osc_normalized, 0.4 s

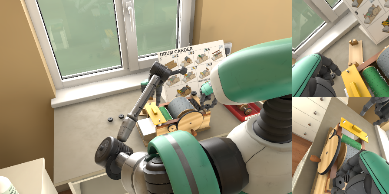R 473 -163 993, 1 -1 -100, 25 97 -1, 11, tips 15 30 124, 15 67 125, 6 45 63, -11 43 56, -22 42 51. L 542 72 1053, -1 3 -100, -100 -1 1, 35, tips 15 -12 124, 15 -81 125, 7 -43 74, -10 -41 66, -21 -39 60. Base. Camera -215 331 1655, 77 -22 -59, -31 -95 -5

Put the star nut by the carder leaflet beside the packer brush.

[-0.004, 0.000, -0.012, 0.000, 0.000, 0.000, 1.00, 0.000, 0.000, 0.000, 0.000, 0.000, 0.000, 0.000, 0.000, 0.000, 0.000, 0.000, 0.000, 0.000, 0.000, 0.000, 0.000, 0.000, 0.000, 0.000, 0.000, 0.000, 0.27, 0.000, 0.000, 0.000, 0.000, 0.000, 0.000, 0.000, 0.000, 0.000, 0.000, 0.000, 0.000, 0.000, 0.000, 0.000, 0.000, 0.000, 0.000]
